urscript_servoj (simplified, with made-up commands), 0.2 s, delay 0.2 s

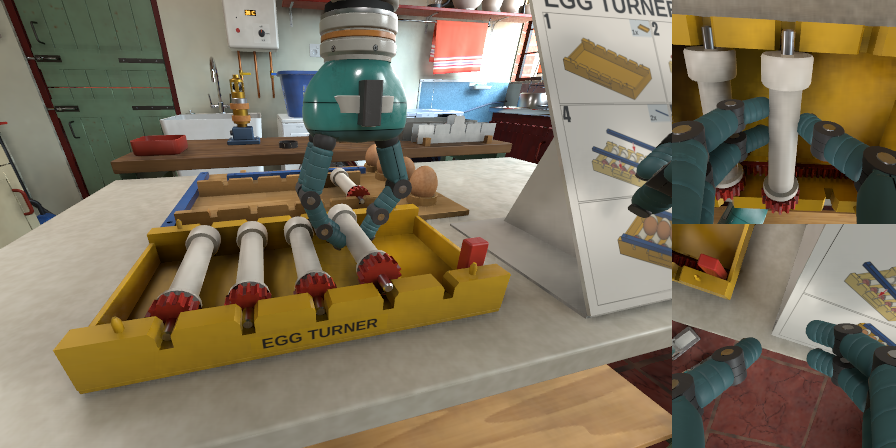R joints 101 70 -70 135 -103 73 -58, 428 -99 122, 32 23 -92, 83 -54 16, 32, tips 0 -25 145, 12 24 147, -12 24 146. L joints 113 59 -94 115 -85 72 24, 433 116 48, -1 0 -100, 59 -81 -1, 16, tips 0 17 145, 12 -17 146, -12 -16 147. Torso joints 425. Base. Head 22 25. Camera 187 35 171, 84 34 -42, 38 -93 0
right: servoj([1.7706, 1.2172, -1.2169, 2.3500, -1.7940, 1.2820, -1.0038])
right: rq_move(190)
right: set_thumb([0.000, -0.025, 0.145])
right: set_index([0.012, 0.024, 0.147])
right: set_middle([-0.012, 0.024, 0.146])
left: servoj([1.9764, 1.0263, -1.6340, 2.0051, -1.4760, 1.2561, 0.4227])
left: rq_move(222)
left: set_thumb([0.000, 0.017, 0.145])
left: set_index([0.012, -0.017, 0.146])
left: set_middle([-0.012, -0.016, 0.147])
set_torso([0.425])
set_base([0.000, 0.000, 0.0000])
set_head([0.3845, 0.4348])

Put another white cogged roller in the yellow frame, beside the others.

right: set_index([0.012, 0.023, 0.146])
right: set_middle([-0.012, 0.024, 0.147])
left: servoj([1.9579, 1.0176, -1.6424, 2.0028, -1.4986, 1.2425, 0.4293])
left: rq_move(252)
left: set_thumb([0.000, 0.003, 0.138])
left: set_index([0.012, -0.004, 0.142])
left: set_middle([-0.012, -0.003, 0.142])
